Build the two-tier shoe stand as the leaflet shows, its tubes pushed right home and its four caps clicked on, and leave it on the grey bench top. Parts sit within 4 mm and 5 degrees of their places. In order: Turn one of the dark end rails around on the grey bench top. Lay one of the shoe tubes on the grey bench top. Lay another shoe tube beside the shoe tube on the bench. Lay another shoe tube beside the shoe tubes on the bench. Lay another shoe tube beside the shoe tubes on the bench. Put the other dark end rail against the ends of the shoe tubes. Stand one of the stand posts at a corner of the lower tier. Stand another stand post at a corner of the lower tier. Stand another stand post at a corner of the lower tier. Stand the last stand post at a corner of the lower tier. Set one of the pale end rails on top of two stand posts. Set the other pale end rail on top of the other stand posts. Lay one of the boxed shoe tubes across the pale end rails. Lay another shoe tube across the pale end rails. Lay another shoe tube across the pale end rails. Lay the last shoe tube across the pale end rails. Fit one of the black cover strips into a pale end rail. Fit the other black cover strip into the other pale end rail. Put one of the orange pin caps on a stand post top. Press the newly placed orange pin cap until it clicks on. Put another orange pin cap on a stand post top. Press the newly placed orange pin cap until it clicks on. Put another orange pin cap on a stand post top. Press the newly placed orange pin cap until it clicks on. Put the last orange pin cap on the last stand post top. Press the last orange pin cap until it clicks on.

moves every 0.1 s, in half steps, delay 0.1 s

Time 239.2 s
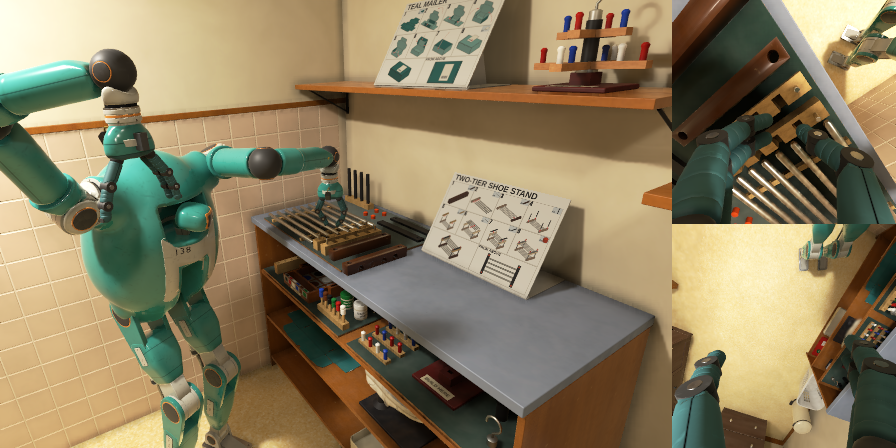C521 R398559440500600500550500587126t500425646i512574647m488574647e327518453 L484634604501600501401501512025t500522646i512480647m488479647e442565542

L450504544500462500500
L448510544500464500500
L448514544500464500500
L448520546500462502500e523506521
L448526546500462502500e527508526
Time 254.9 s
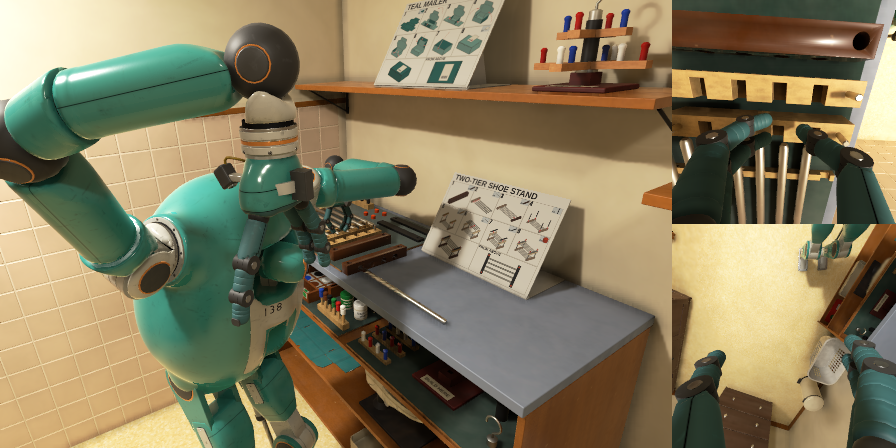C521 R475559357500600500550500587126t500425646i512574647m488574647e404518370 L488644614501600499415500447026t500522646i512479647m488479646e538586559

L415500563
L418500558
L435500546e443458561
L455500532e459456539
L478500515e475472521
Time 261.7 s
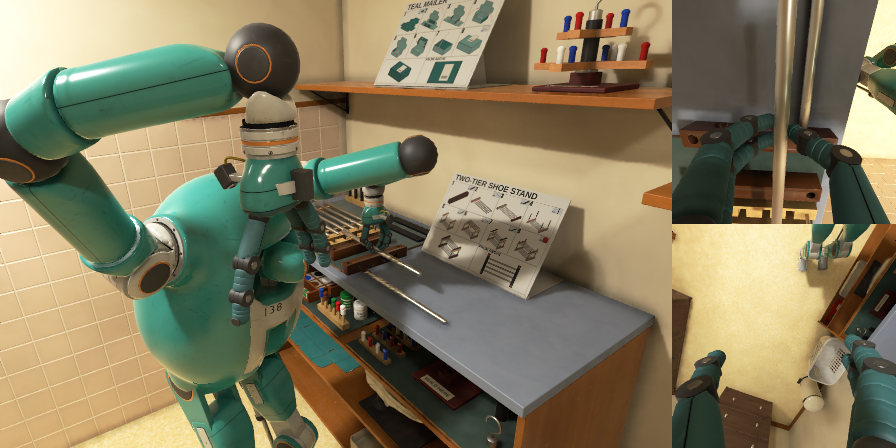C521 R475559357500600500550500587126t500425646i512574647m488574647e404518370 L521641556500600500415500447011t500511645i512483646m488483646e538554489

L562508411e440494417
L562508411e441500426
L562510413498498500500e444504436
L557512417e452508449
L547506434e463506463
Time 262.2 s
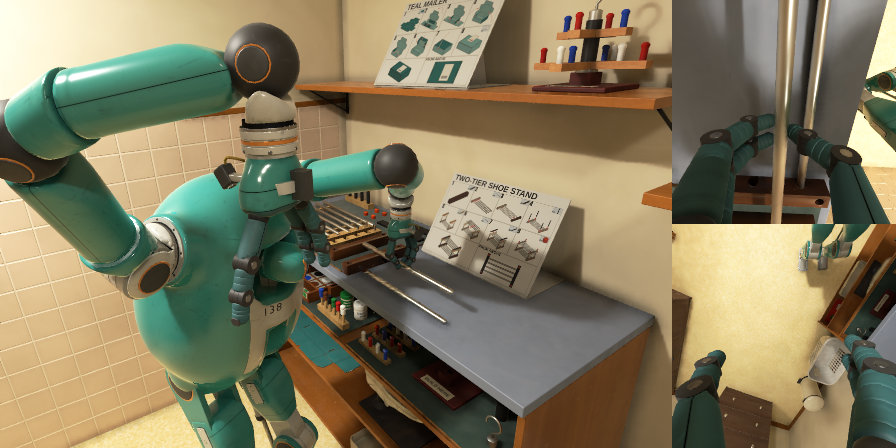C521 R475559357500600500550500587126t500425646i512574647m488574647e404518370 L538644532500600500415500447011t500511645i512483646m488483646e522554466

L532506454e476520471
L517502476e486516482
L505500493
hold
hold
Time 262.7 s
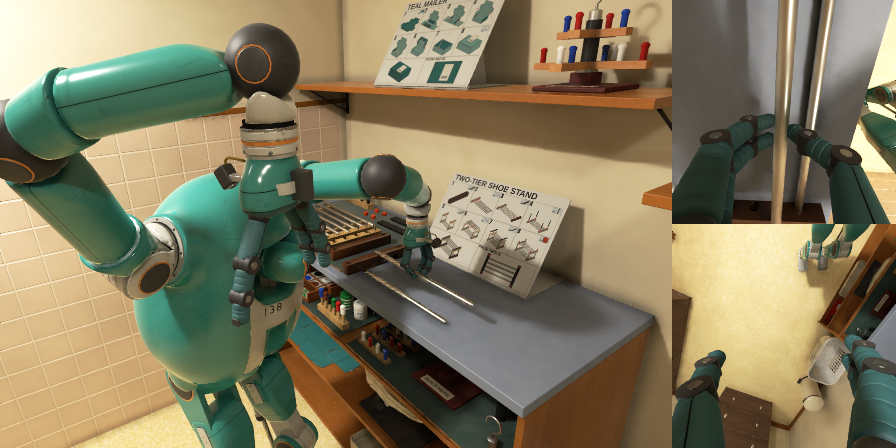C521 R475559357500600500550500587126t500425646i512574647m488574647e404518370 L546645521500600499415500447011t500511645i512483646m488483646e516557459

hold
L500500500
L500510502
L497530508e512528502
L494546511t500488495e516554500
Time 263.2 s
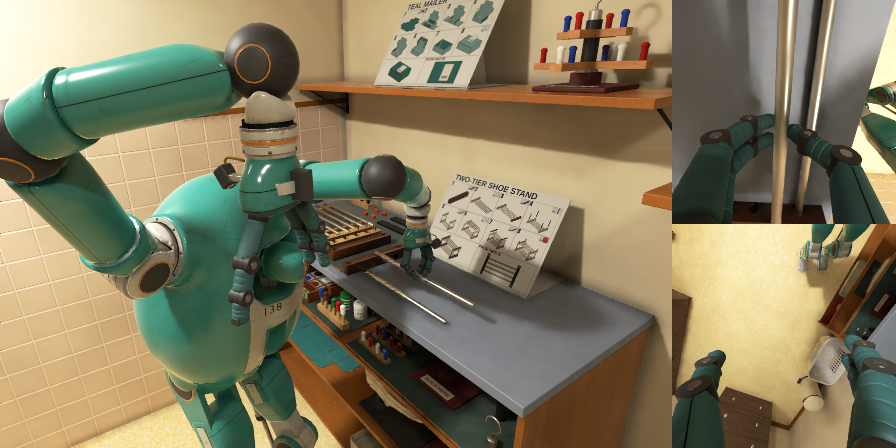C521 R475559357500600500550500587126t500425646i512574647m488574647e404518370 L546647521501600499415500447011t500511645i512483646m488483646e516557460

L494552513498500498500e514570498
L492542515e512564500
L490528517e508548503
L487516519e509532505
L487504520
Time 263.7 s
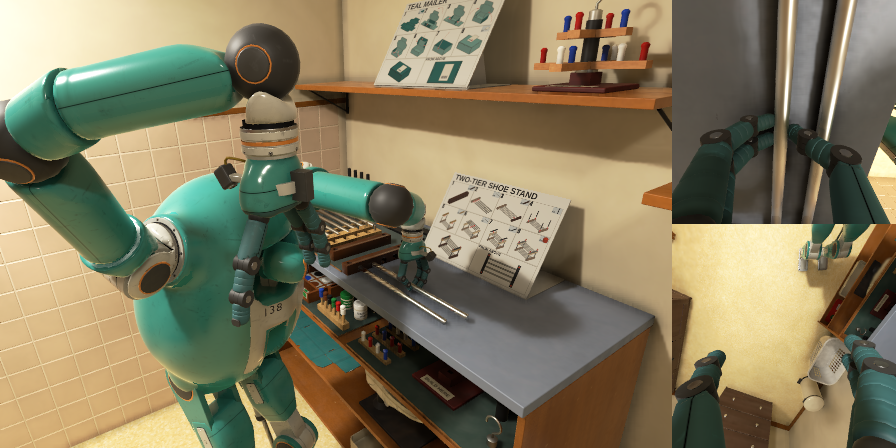C521 R475559357500600500550500587126t500425646i512574647m488574647e404518370 L544657525502600498415500447011t500511645i512483646m488483646e520572460

L485502522
L487498524
L487500520
hold
L497500504
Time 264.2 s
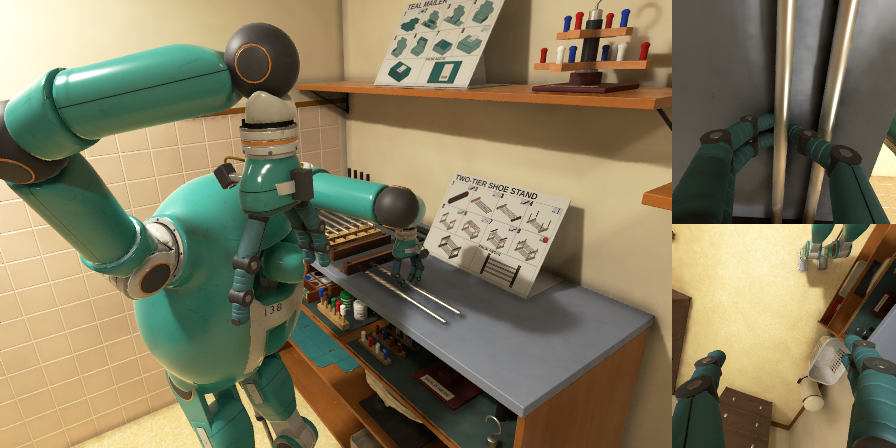C521 R475559357500600500550500587126t500425646i512574647m488574647e404519370 L541658531502600498415500447011t500511645i512483646m488483646e523575463

hold
hold
Lt500494498i500505498m500504499
Lt500499500i500501500m500501500
Lt500501500i500499500m500498500
Lt500503500i500497500m500497500
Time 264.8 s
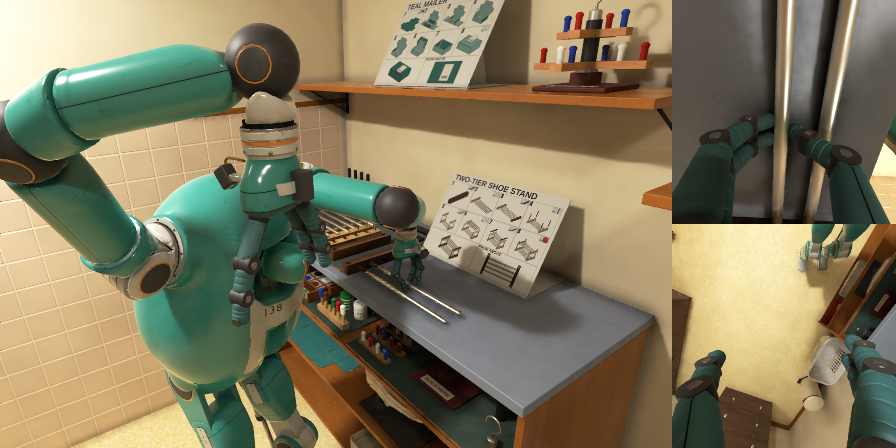C521 R475559357500600500550500587126t500425646i512574647m488574647e404519370 L541658531502600498415500447013t500512646i512483646m488483646e523575463

Lt500503500i500496500m500496500
Lt500503500i500496500
Lt500506500i500498500m500499500
Lt500506499i500501500m500501500
hold
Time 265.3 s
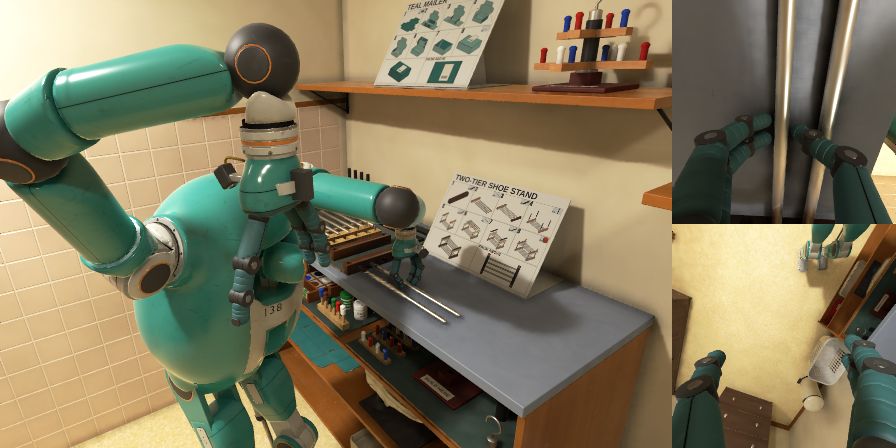C521 R475559357500600500550500587126t500425646i512574647m488574647e404519370 L540658531502600498416500446022t500518646i512478646m488479646e524575463

Lt500502500i500501500
L500488500t500501500
L500466500
L490454517t500501500i500499500m500499500
L470456546
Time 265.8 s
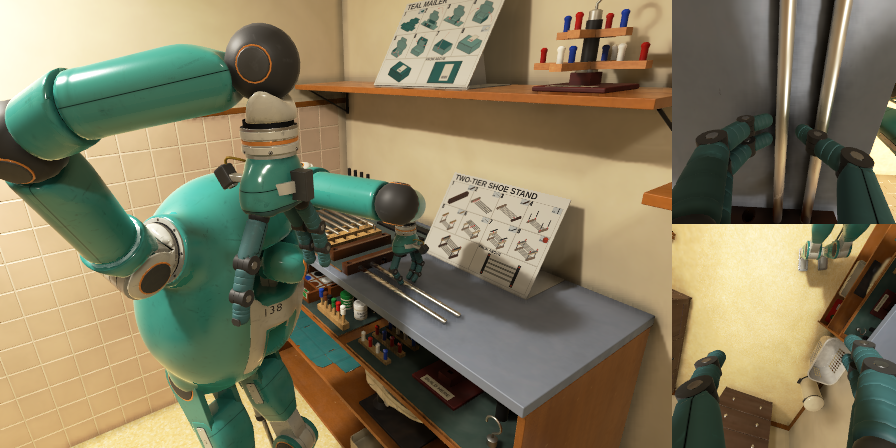C521 R475559357500600500550500587126t500425646i512574647m488574647e404519370 L540653531502600498415501447024t500521645i512480646m488480646e523573463

L456464571
L451474582
L446480586
L444484587502502502500e556498592
L444488589
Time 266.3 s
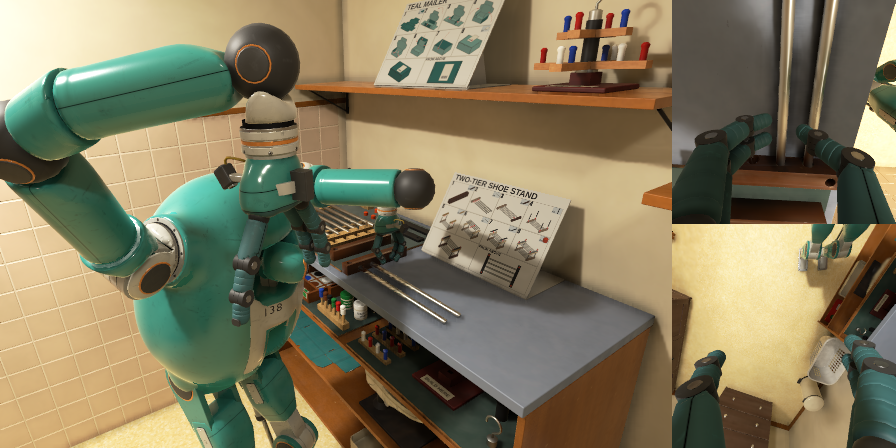C521 R475559357500600500550500587126t500425646i512574647m488574647e404519370 L528645551502600498415500447026t500522645i512479646m488479646e535569477

L446492590
L446496588
L446498588
R500500500 L446500590
L446500590502500500500
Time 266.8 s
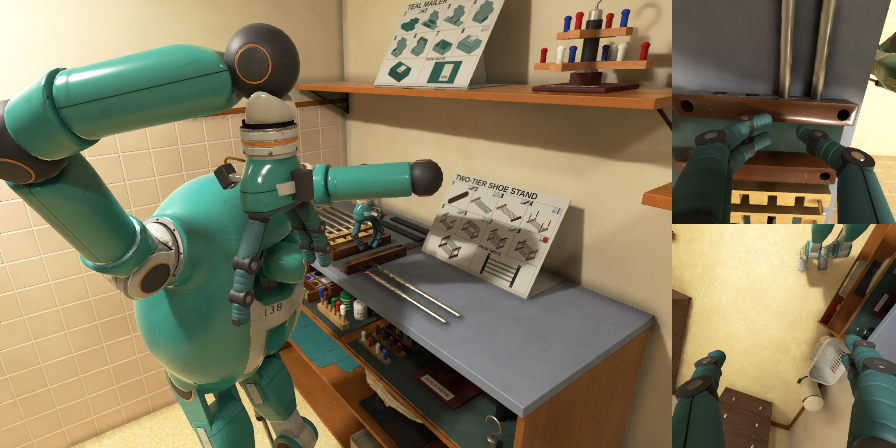C521 R475559357500600500550500587126t500425646i512574647m488574647e404518370 L513643575501600498415500447026t500522645i512479646m488479646e547571507

L446500590
L444500587
L444500587
L446502588
L446502590
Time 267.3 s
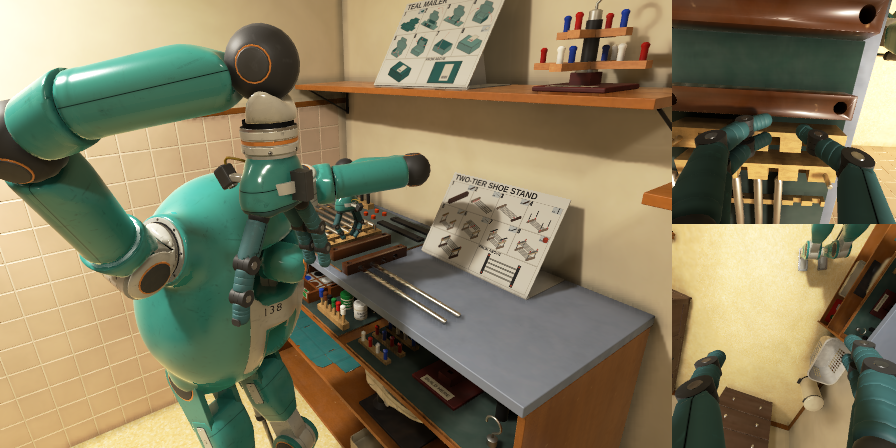C521 R475559357500600500550500587126t500425646i512574647m488574647e404518370 L498643599501600499415500447026t500522645i512479646m488479646e546574540

L446500588
L446500588
L444500587502500502500
L444500587
L449500584502500500500
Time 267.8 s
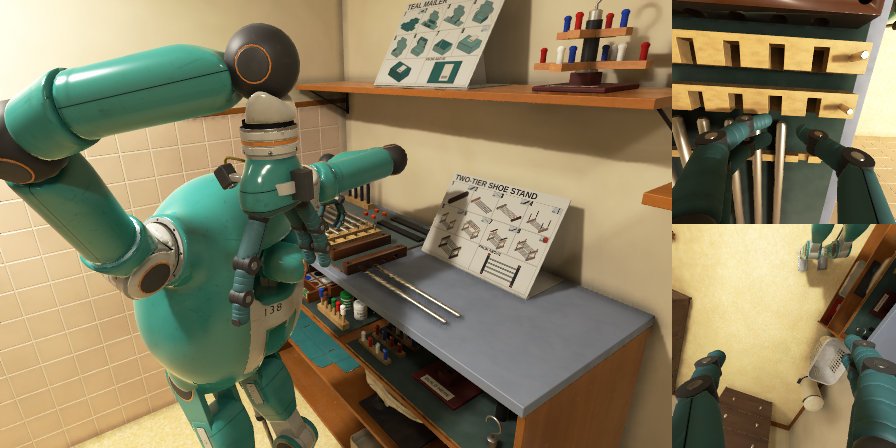C521 R475559357500600500550500587126t500425646i512574647m488574647e404518370 L483643623500600499415499447026t500522645i512479646m488479646e534572566

L456500573
L467500554
L479500534
L492500515
hold
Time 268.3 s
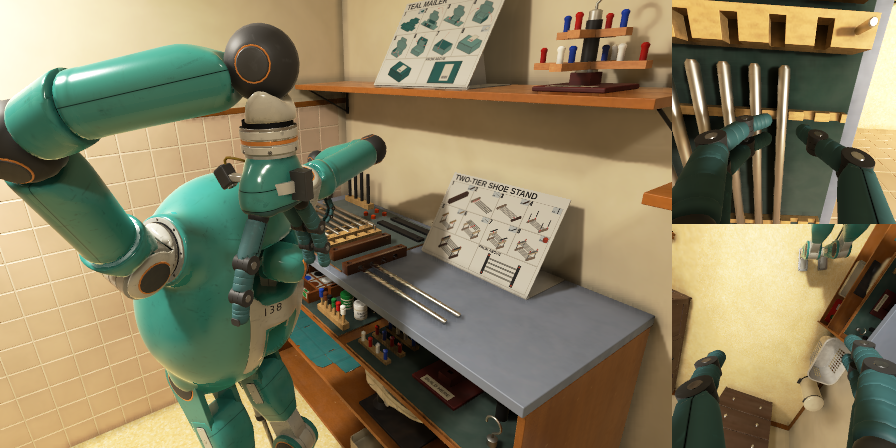C521 R475559357500600500550500587126t500425646i512574647m488574647e404518370 L474643638500600500415500447026t500522645i512479646m488479646e520567581

hold
hold
L490504515e480480512
L479506534e452462530
L466510556500502500500e424456544
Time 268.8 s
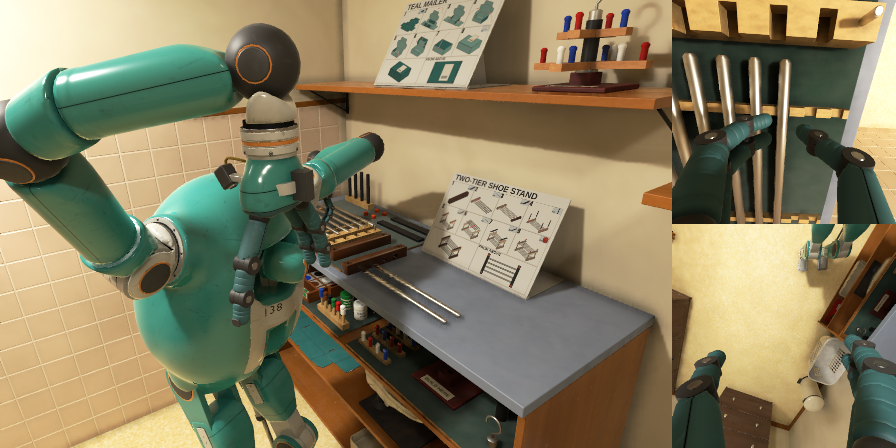C521 R475559357500600500550500587126t500425646i512574647m488574647e404518370 L472644640500600500415500447026t500522645i512479646m488479646e518565583

L459512569e402462552
L453512579e388476552
L451514578e389502548
L454516573e400528539
L464520560e415540531
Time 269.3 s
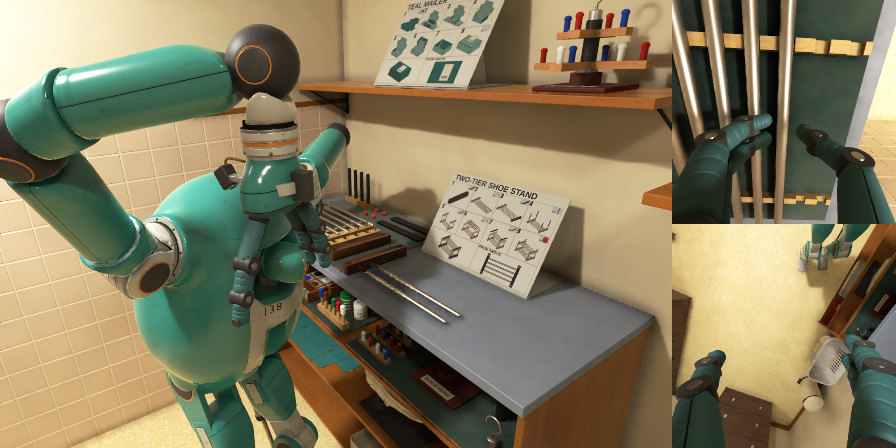C521 R475559357500600500550500587126t500425646i512574647m488574647e404518370 L461647659500600500415500448026t500522645i512479646m488479646e492558595

L476526541
L489534521
L499536508
L502534502
L502520500
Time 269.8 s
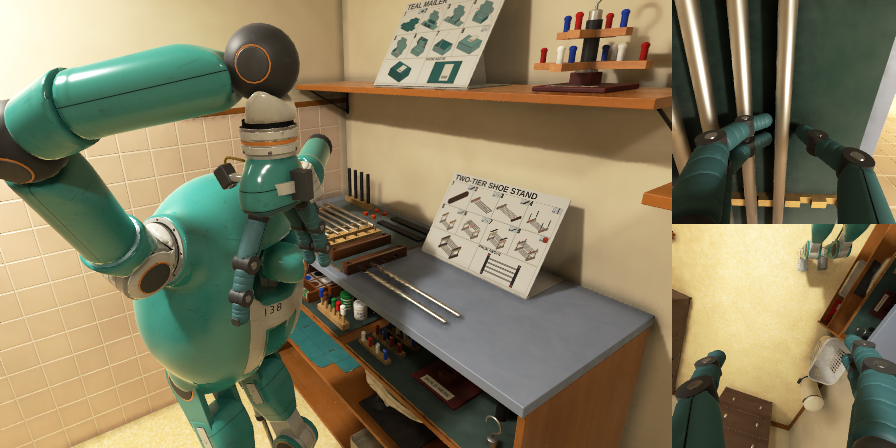C521 R475559357500600500550500587126t500425646i512574647m488574647e404518370 L456654666500600500415500448024t500522645i512480646m488481646e477567600

Li500498501m500498501
Lm500498502
Lm500497502
Lt500496500i500501501m500501501
L504506499i500503501m500503501
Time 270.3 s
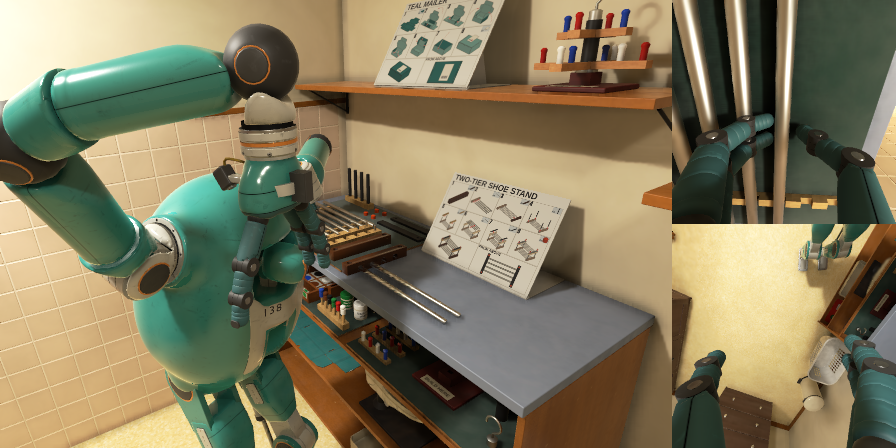C521 R475559357500600500550500587126t500425646i512574647m488574647e404518370 L456655666501600502414502448024t500522645i512481646m488481646e477567601

L504498499t500496500m500504500
L502496500t500496500i500504500m500504500
Lt500496500i500505500m500505500
L500498498t500496500i500505500m500505500
L500498498t500501500i500505500m500501500
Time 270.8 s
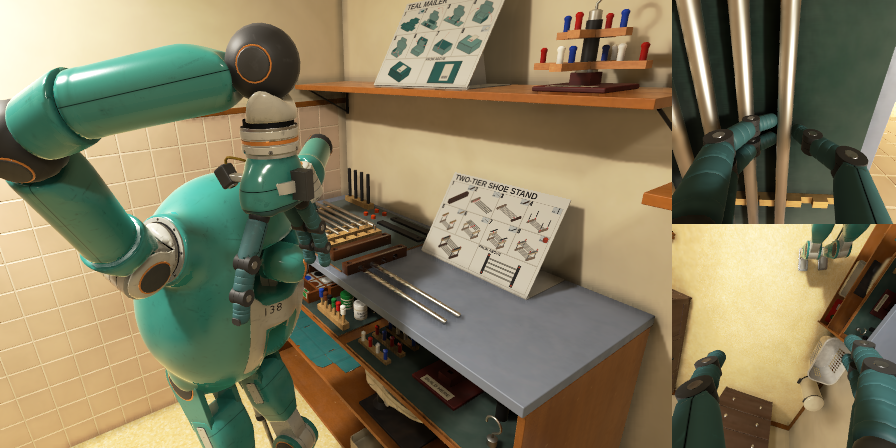C521 R475559357500600500550500587126t500425646i512574647m488574647e404518370 L456654666500600500415500448014t500516645i512485647m488485647e477567600

L500494498t500495498i500503498m500503498
L502474498t500490496i500506497m500507497
L507454491t500485494i500509496m500510496
L529454462
L552466430i500510496m500510496
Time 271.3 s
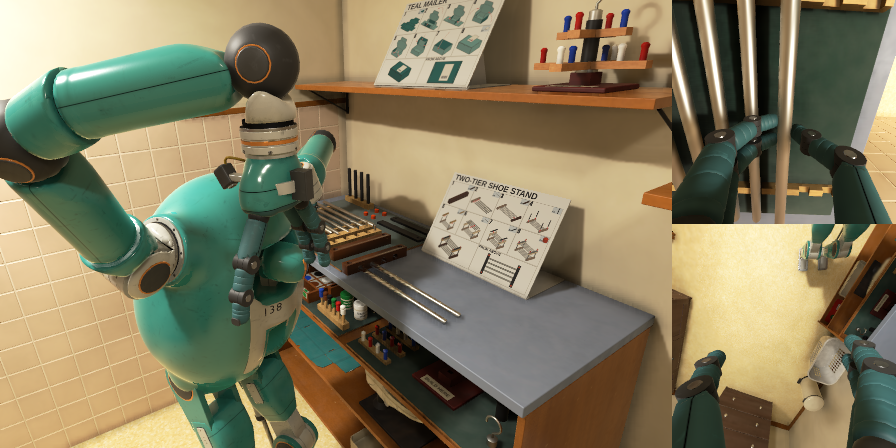C521 R475559358500600500550500587126t500425646i512574647m488574647e404518370 L457648665500600500415500448011t500514645i512486646m488487646e480564600

L564476416
L564482412
L562484409
L562484409
L562486409
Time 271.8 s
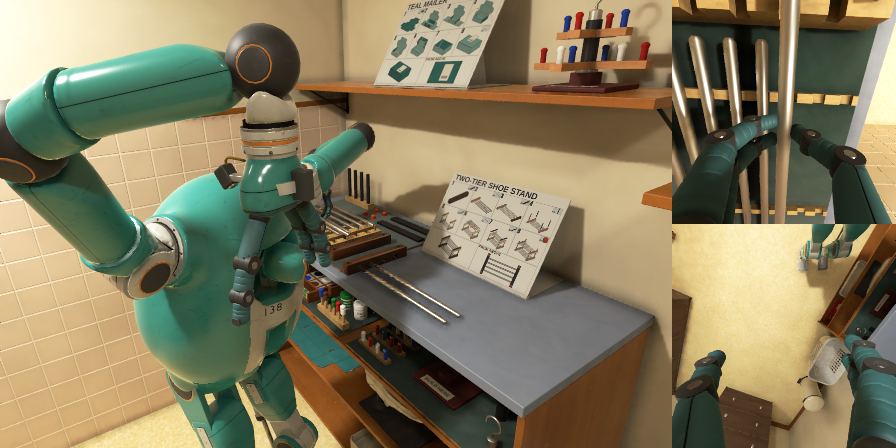C521 R475559357500600500550500587126t500425646i512574647m488574647e404518370 L474642642500600501414500448011t500514645i512486646m488487646e511557586

L564490410
L564492410
L564494412
L564498410
L564498410
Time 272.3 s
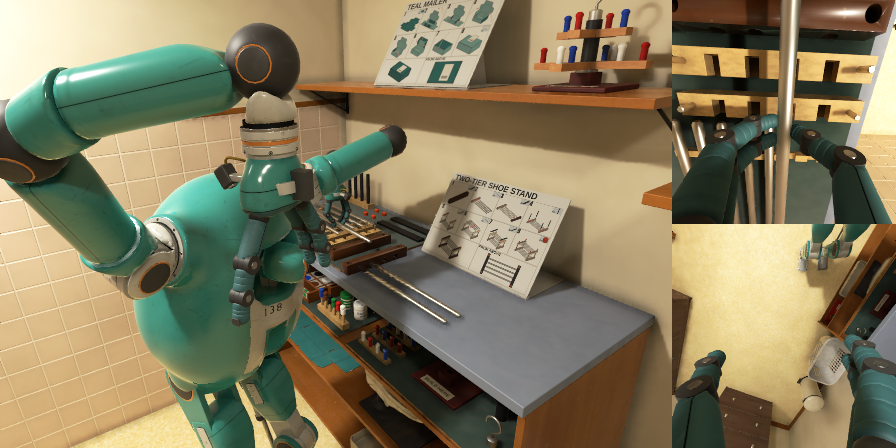C521 R475559357500600500550500587126t500425646i512574647m488574647e404518370 L492640618500600501414500448011t500514645i512486646m488487646e533557564

L566498410
L566500412
L564500412
L564500410
L564498410
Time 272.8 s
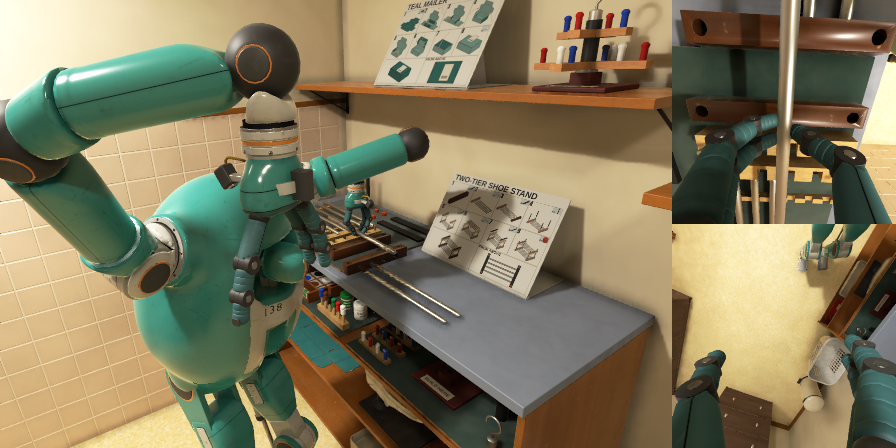C521 R475559357500600500550500587126t500425646i512574647m488574647e404518370 L509640594500600500414500448011t500514645i512486646m488487646e543555536

L564498410
L564500410
L564500412
L564502412
L566502412
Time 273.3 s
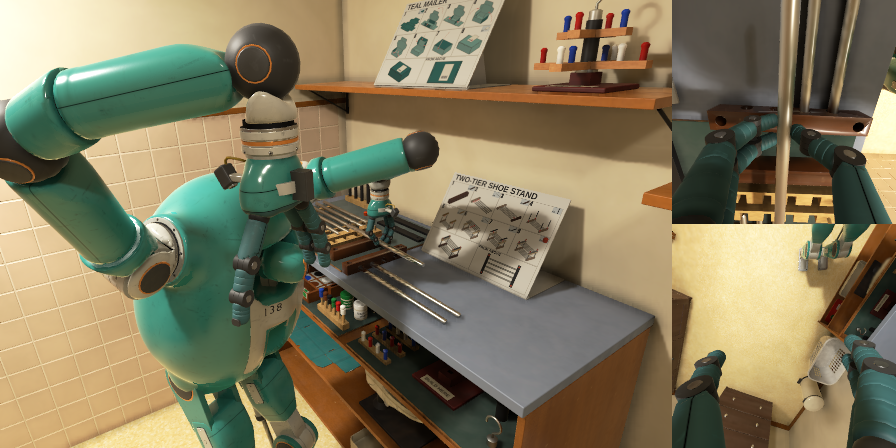C521 R475559357500600500550500587126t500425646i512574647m488574647e404518370 L527640570500600500414500448011t500514645i512486646m488487646e543553505

L566504412
L564506412
L564510412
L564510412e459504432
L564510414e461504442
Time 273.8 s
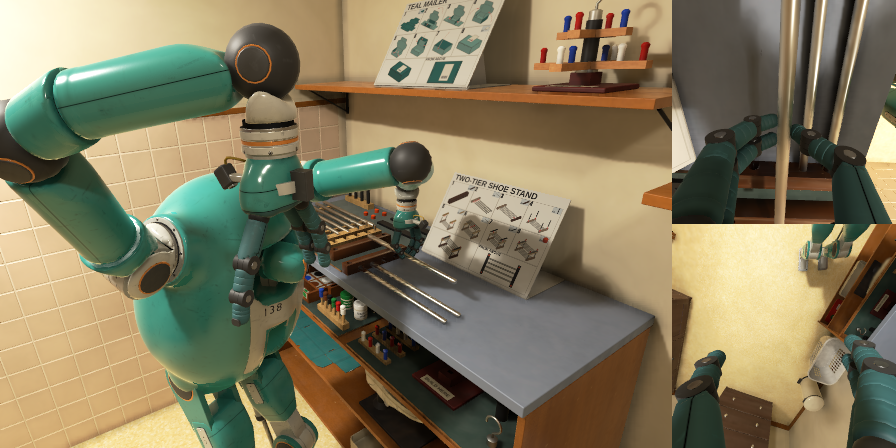C521 R475559357500600500550500587126t500425646i512574647m488574647e404518370 L545642546500600500414500448011t500514645i512486646m488487646e533555479

L561508417e464508451
L547508434498498500500e472510464
L532506454e483506480
L517504478
hold
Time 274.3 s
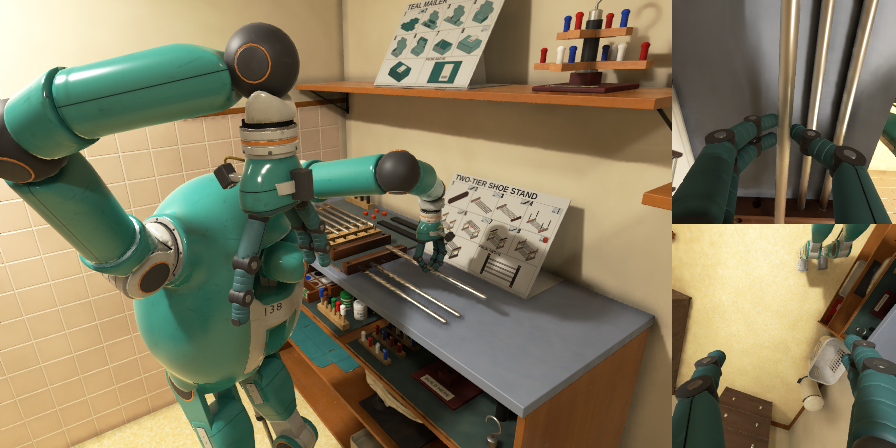C521 R475559357500600500550500587126t500425646i512574647m488574647e404518371 L557645528500600500415500448011t500514645i512486646m488487646e525557468

hold
hold
hold
hold
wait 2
L497518506
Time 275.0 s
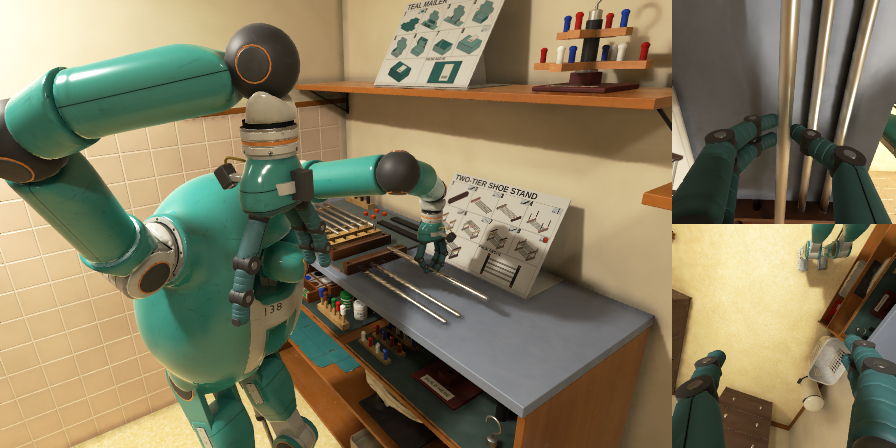C521 R475559357500600500550500587126t500425646i512574647m488574647e404518370 L558645528500600500415500447011t500514645i512486646m488487646e524557467

L495540509
L494552513498500498500
L494548513e517540508
L492536515e512542504
L490522517e508534503
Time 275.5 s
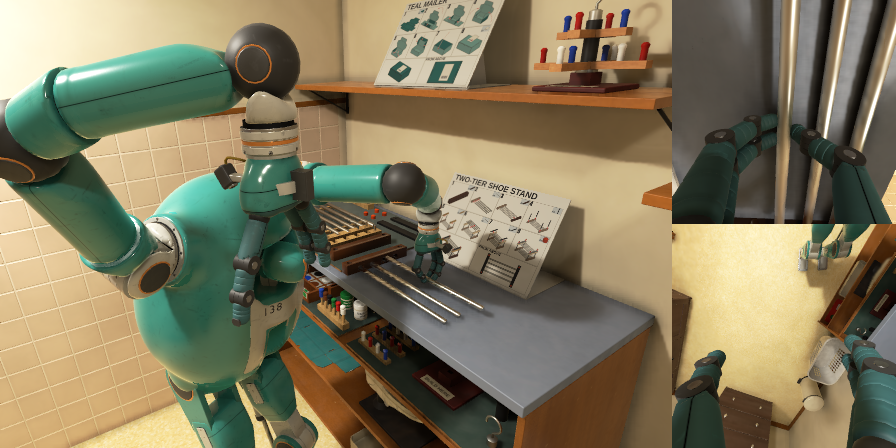C521 R475559357500600500550500587126t500425646i512574647m488574647e404518370 L556655531501600499415500447011t500514645i512486646m488487646e528564469

L487506519e507518507
L485502522
L485500524
L485500522
L490500515
